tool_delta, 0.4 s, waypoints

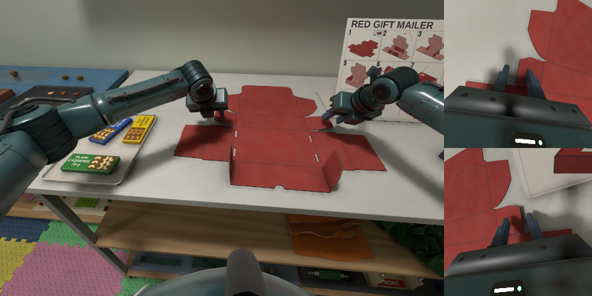R 340 356 516, -6 80 60, 98 15 -9, 36. L -24 363 553, 17 81 57, 99 -14 -9, 36. Base. Head 5 43. Camera 394, 0 68 73, 100 0 0

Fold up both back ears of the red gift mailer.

R489484514503500502500 L490516515497500498500 B500500501
